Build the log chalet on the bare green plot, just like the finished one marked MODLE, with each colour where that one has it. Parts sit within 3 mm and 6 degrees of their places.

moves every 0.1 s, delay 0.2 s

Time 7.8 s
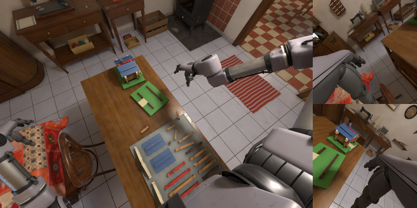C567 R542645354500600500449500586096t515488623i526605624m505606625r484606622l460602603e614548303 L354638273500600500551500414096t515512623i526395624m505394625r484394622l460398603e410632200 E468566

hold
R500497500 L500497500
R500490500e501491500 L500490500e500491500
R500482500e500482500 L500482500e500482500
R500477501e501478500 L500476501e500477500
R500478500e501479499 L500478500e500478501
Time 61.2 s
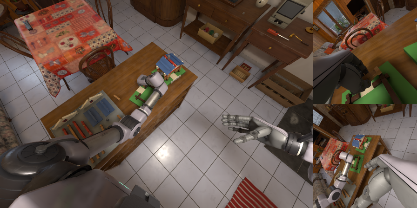C569 R566602265406533497519558579096t515488623i526605624m505606625r484606622l460602603e608527178 L477689364494600504581507442008t515466624i521442625m505443625r488457556l472460551e465638274 E530569

hold
hold
hold
L499503500500502500500
L499505501500504500500
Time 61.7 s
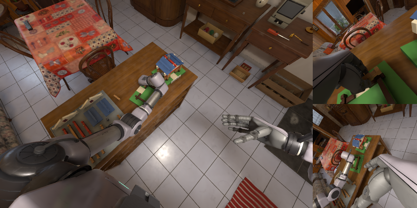C569 R566602264406533497519559579096t515488623i526605624m505606625r484606622l460602603e608527178 L477692365494600504581507442008t515466624i521442625m505443625r488457556l472460551e466637275 E530569

L500506500
L500505500
L500505500
L500506500
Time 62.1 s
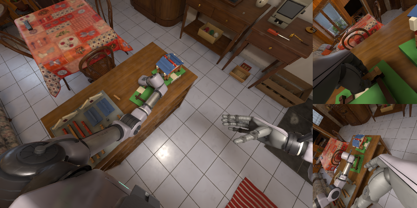C569 R566602264406533497519559579096t515488623i526605624m505606625r484606622l460602603e608527178 L477694365495600504579507439008t515466624i521442625m505443625r488457556l472460551e465637274 E530569

L500505500
L500505500
hold
hold
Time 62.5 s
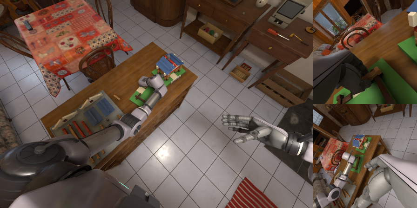C569 R566602264406533497519559579096t515488623i526605624m505606625r484606622l460602603e608527178 L477696365495600504579507439008t515466624i521442625m505443625r488457556l472460551e465637275 E530569

hold
Lt502485495i499508497m500507497
L500501500499501500500t500499500i500501500m500501500
Lt500501500i500499500m500499500
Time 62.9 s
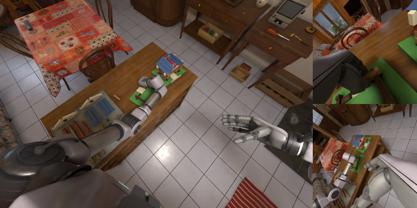C569 R566602264406533497519559579096t515488623i526605624m505606625r484606622l460602603e608527178 L477696365495600504579507439008t515466624i521442625m505443625r488457556l472460551e465637275 E530569

L500501500500500500500
Lt500500499i500499500m500499500
Li500499500m500499500
L500499500t500504500i500496500m500495500
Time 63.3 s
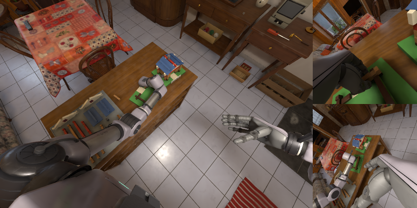C569 R566602264406533497519559579096t515488623i526605624m505606625r484606622l460602603e608527178 L477697365495600503578506438012t515468624i522440626m505442625r488457556l472460551e465637275 E530569

Lt500506501i501494500m500494500r500502504l500502504
L500498500t500504501i500496500r500501505l500501504
L500496499t500500501r500501505l500501504
L499489498t500499500i500499500m500498500r500501506l500501504
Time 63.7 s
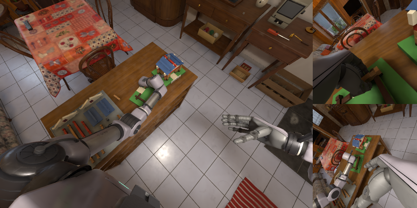C569 R566602264406533497519559579096t515488623i526605624m505606625r484606622l460602603e608527178 L477696365495600503578506438022t515472624i522435626m505436625r488459558l473461553e465637275 E530569

L496483496t500500499l500501504
L487482485500505500500t500501500i500499500r500501503l500501503
L478487473500511500500t500501500
L471495464500521500500r500500501
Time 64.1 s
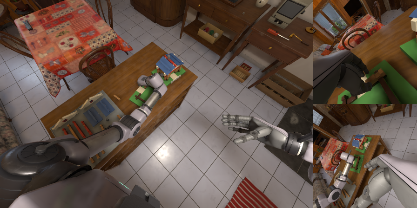C569 R566602264406533497519559579096t515488623i526605624m505606625r484606622l460602603e608527178 L476690364495600504578506437023t515472624i522434626m505434626r489460565l473462558e465638273 E530569

L470498464500530500500
L467500461500536500500
L466501461500538500500
L466502460500540500500
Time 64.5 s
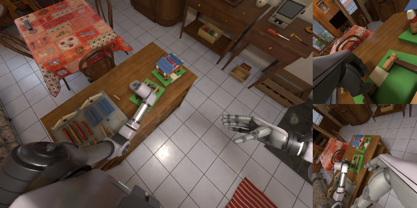C569 R566602264406533497519559579096t515488623i526605624m505606625r484606622l460602603e608527178 L464688349497600505551506414024t515473624i522434626m505434626r489460566l473462559e450649253 E530569

L467501461501540500500
L467501461501539500500
L467502461500539500500
L467502461499539499500
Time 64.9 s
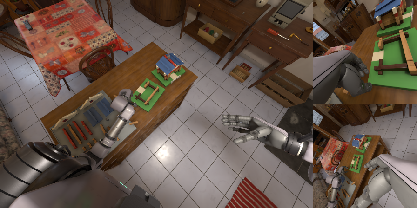C569 R566602264406533497519559579096t515488623i526605624m505606625r484606622l460602603e608527178 L447689329500600507485507401024t515473624i522434626m505434626r489460566l473462559e407648228 E530569

L467503461499538499500
L467506462499531499500
L470509465499522499500
L478512475499512499500
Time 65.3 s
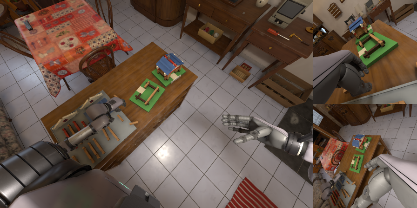C569 R565602264406533497519559579096t515488623i526605624m505606625r484606622l460602603e608527178 L435690314503600506439507421024t515473624i522434626m505434626r489460566l473462559e374626229 E530569

L488513488
L496509496
hold
hold
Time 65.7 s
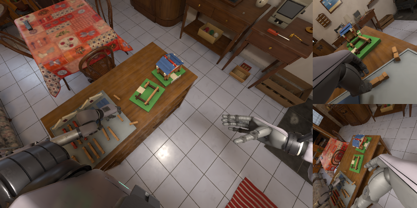C569 R566602264406533497519559579096t515488623i526605624m505606625r484606622l460602603e608527178 L427695304505600505428507431024t515473624i522434626m505434626r489460566l473462559e360609231 E530569

hold
L502504498
L504509496
L504515496
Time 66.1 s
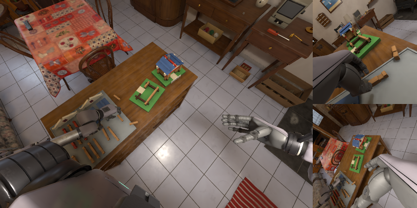C569 R565602264406533497519559579096t515488623i526605624m505606625r484606622l460602603e608527178 L427695304505600505428507431024t515473624i522434626m505434626r489460566l473462559e361611230 E530569

L502517498
L501513499
L500508500t500498500i500503500m500502500
L499505500500501500500t500495500i499506500m500506500
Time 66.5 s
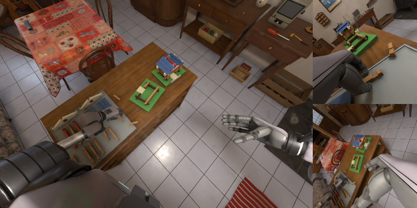C569 R566602264406533497519559579096t515488623i526605624m505606625r484606622l460602603e608527178 L428701303505600505428507431024t515473624i522434626m505434626r489460566l473462559e366617226 E530569

Lt500495500
Lt500495500i499506500m500506500
Lt500496500i499506500m500506500
Lt500498500i499507500m500506500
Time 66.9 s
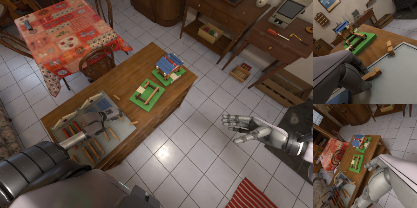C569 R566602264406533497519559579096t515488623i526605624m505606625r484606622l460602603e608527178 L428703303505600505427507432013t515468624i522440626m505440626r489460566l473462559e367619225 E530569

Lt500494498i500504498m500503498
L500500500t502483494i499508496m500506496r500500498l500500499
L500498500t503472489i499512495m500510494r500500497l500500497
L503492503t503471488i499514494m500512494r500500497
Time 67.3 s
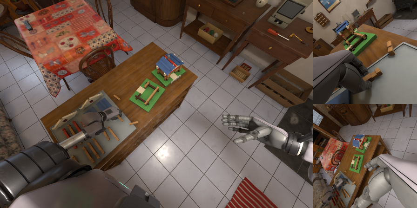C569 R566602264406533497519559579096t515488623i526605624m505606625r484606622l460602603e608527178 L428703303505600505427507432010t515468625i521443626m505443626r489460566l473462559e367619225 E530569

L506487507500501500500i499515494m500513494r500500497l500500498
L514486518500508500500r500500497l500500498
L522487527500516500500r500500497l500500498
L524488531500524500500r500500497l500500498
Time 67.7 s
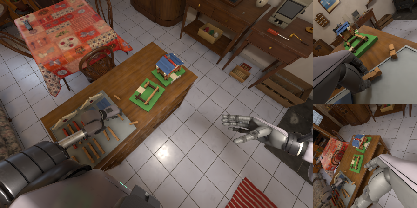C569 R565602264406533497519559579096t515488623i526605624m505606625r484606622l460602603e608527178 L430699305505600504426507433008t515466624i521443626m505443625r489460562l473462556e366617227 E530569

L522491528500529501500
L522491528500532501500m500513493r500499497l500499498
L525490530500536500500
L526489532500537499500
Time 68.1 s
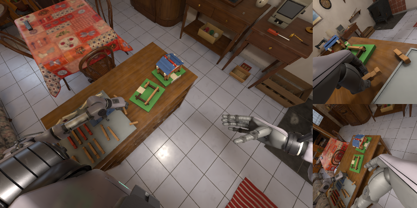C569 R565602264406533497519559579096t515488623i526605624m505606625r484606622l460602603e608527178 L440695318505600503406506466008t515466624i521443626m505443625r489460558l473462554e369621245 E530569

L527490532499537499500r500498499l500499499
L527491533499537500500
L527492533500536501500
L528495533500529501500
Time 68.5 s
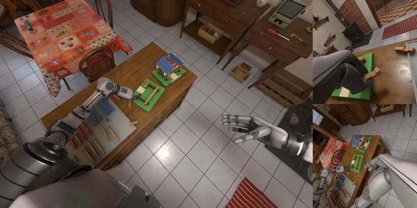C569 R566602264406533497519559579096t515488623i526605624m505606625r484606622l460602603e608527178 L452690331507600499403507521008t515466624i521443626m505443625r488458556l473461552e388633265 E530569

L527499531499521501500
L519506521499512501500
L510511510
L502510502
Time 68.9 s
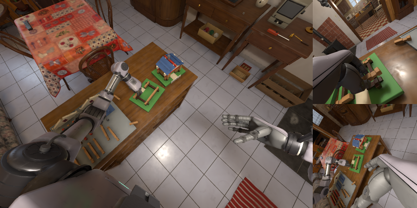C569 R566602264406533497519559579096t515488623i526605624m505606625r484606622l460602603e608527178 L463688345507600496418508557008t515466624i521443626m505443625r488457556l472461551e420636285 E530569

hold
hold
hold
Lt505472488i499515494l500499499
L500503500
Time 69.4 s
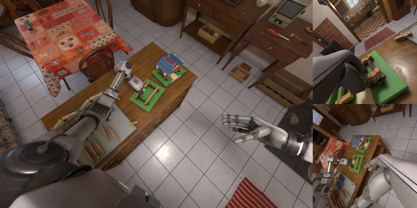C569 R566602264406533497519559579096t515488623i526605624m505606625r484606622l460602603e608527178 L465691346506600496419507558008t515466624i521443626m505443625r488457556l472461551e427634289 E530569

L500505500500499501500
L500506500
L500505500
L500505500
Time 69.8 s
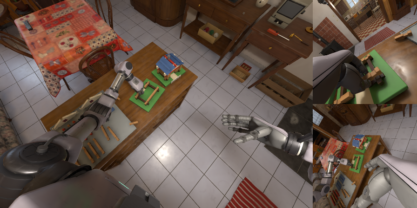C569 R566602264406533497519559579096t515488623i526605624m505606625r484606622l460602603e608527178 L465693346505600496419507558008t515466624i521443626m505443625r488457556l472460551e427635289 E530569

L500506500
L500505500
L501505500
hold
